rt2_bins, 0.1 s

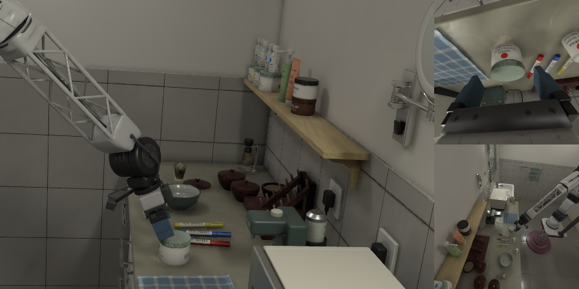R 698 319 93, 42 0 -91, 0 100 0, 94. Camera 546 -1101 713, 18 95 -27, 98 -16 9

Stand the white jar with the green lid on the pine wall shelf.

0 134 128 119 128 128 128 0
